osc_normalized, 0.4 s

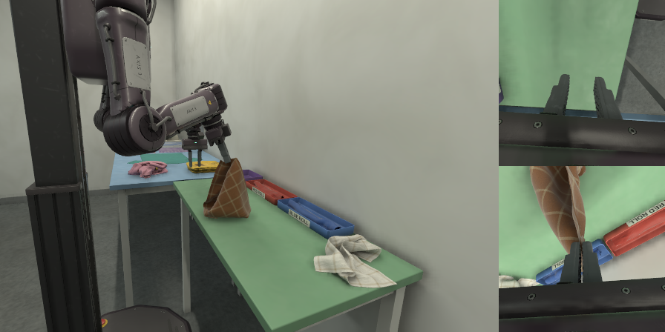R 370 -43 205, 40 1 -92, 42 89 19, 2. L 347 332 112, 0 0 -100, -100 0 0, 30. Base. Camera 69 -855 365, 42 88 -21, 91 -42 3

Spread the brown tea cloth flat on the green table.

[0.081, -0.198, -0.201, -0.024, 0.073, 0.050, 1.00, -0.001, -0.002, 0.001, 0.000, 0.000, 0.000, 0.46, 0.000, 0.000, 0.000]
